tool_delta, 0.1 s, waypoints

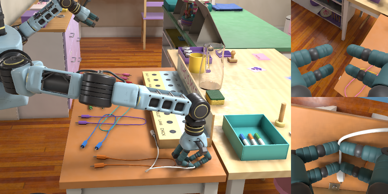R 165 701 974, 1 100 0, -96 1 -26, 0, tips 19 -7 109, 19 8 108, -19 8 108, -19 -6 107. L -256 458 1890, 59 64 49, 64 0 -77, 18, tips 19 17 109, 19 -17 109, -19 -17 109, -19 17 109. Base. Camera 696, 1 42 91, 100 -2 0

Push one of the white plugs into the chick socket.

R500501502500500500518t500490500i500510501m500509502r500489502 L500500500500500500500t500500500i500500500m500500500r500500500 B500500500
